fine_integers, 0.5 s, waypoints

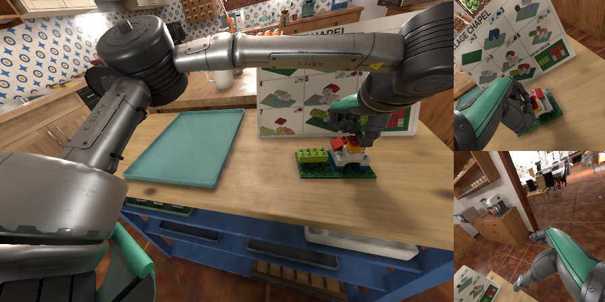R 464 -318 425, 73 43 -54, 50 -86 -1, 96, tips 15 -12 123, 21 106 124, 4 106 125, -13 107 122, -28 104 102. L 580 40 87, 3 -5 -100, -89 -46 0, 0, tips 17 -39 105, 19 -54 105, 6 -43 75, -10 -40 66, -21 -39 59. Base. Head 38 25. Camera 209 57 348, 55 56 -63, 58 -79 -19
46435,-31780,42474,-24642,-6557,-13447,9600,1495,-1203,12307,2111,10565,12424,395,10633,12532,-1255,10668,12163,-2813,10437,10222,58005,4043,8698,26648,-16133,804,0,1748,-3860,10503,1912,-5437,10542,648,-4308,7452,-994,-4017,6582,-2132,-3899,5949,0,0,0,6617,4367

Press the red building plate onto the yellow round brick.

46635,-31765,42461,-24672,-6509,-13453,9600,1492,-1201,12307,2112,10562,12425,393,10631,12533,-1256,10666,12164,-2814,10435,10223,57997,4042,7136,26613,-16129,571,12,1849,-4470,10230,1968,-5080,10460,647,-4316,7163,-994,-4018,6334,-2082,-3899,5701,29,-2,-1,6499,4379
